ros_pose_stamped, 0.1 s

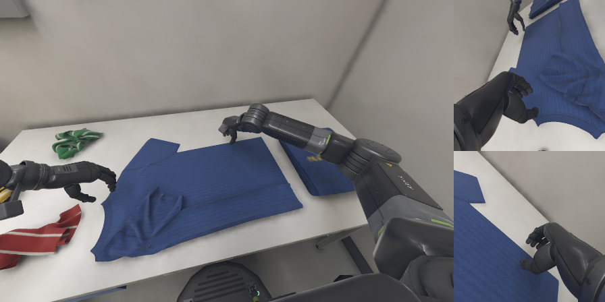R 596 -134 880, 11 8 -99, 96 26 12, 37, tips 15 21 124, 21 73 125, 4 73 125, -13 73 122, -28 75 109. L 400 296 916, 0 0 -100, -55 84 0, 36, tips 15 -21 124, 21 -72 125, 4 -73 125, -12 -73 122, -27 -75 109. Base. Head -12 45. Camera 98 -15 1364, 65 -15 -74, -21 -98 1
right_pose: {position: {x: 0.5958, y: -0.1338, z: 0.8797}, orientation: {x: 0.606, y: 0.792, z: 0.064, w: 0.018}}
right_gripper: {position: 0.0367}
right_thumb: {thumb_x: 0.0149, thumb_y: 0.0210, thumb_z: 0.1241}
right_index: {index_x: 0.0209, index_y: 0.0727, index_z: 0.1250}
right_middle: {middle_x: 0.0043, middle_y: 0.0727, middle_z: 0.1254}
right_ring: {ring_x: -0.0125, ring_y: 0.0730, ring_z: 0.1215}
right_little: {little_x: -0.0277, little_y: 0.0755, little_z: 0.1089}
left_pose: {position: {x: 0.3997, y: 0.2957, z: 0.9162}, orientation: {x: 0.285, y: -0.959, z: 0.000, w: 0.002}}
left_gripper: {position: 0.0362}
left_thumb: {thumb_x: 0.0149, thumb_y: -0.0212, thumb_z: 0.1243}
left_index: {index_x: 0.0208, index_y: -0.0723, index_z: 0.1253}
left_middle: {middle_x: 0.0040, middle_y: -0.0726, middle_z: 0.1255}
left_ring: {ring_x: -0.0121, ring_y: -0.0735, ring_z: 0.1219}
left_little: {little_x: -0.0275, little_y: -0.0750, little_z: 0.1091}
base: {forward: 0.0000, left: 0.0000, turn_left: 0.000}
head: {pan: -0.208, tilt: 0.785}

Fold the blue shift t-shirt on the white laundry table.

right_pose: {position: {x: 0.6022, y: -0.1821, z: 0.8815}, orientation: {x: 0.641, y: 0.766, z: 0.040, w: 0.012}}
right_gripper: {position: 0.0369}
right_thumb: {thumb_x: 0.0147, thumb_y: 0.0202, thumb_z: 0.1248}
right_index: {index_x: 0.0209, index_y: 0.0728, index_z: 0.1250}
right_middle: {middle_x: 0.0043, middle_y: 0.0722, middle_z: 0.1258}
right_ring: {ring_x: -0.0127, ring_y: 0.0728, ring_z: 0.1217}
right_little: {little_x: -0.0278, little_y: 0.0749, little_z: 0.1091}
left_pose: {position: {x: 0.4217, y: 0.3041, z: 0.9240}, orientation: {x: 0.318, y: -0.948, z: 0.000, w: 0.002}}
left_thumb: {thumb_x: 0.0150, thumb_y: -0.0211, thumb_z: 0.1240}
left_index: {index_x: 0.0208, index_y: -0.0725, index_z: 0.1253}
left_ring: {ring_x: -0.0121, ring_y: -0.0734, ring_z: 0.1219}
left_little: {little_x: -0.0273, little_y: -0.0754, little_z: 0.1090}
base: {forward: 0.0002, left: 0.0001, turn_left: 0.000}
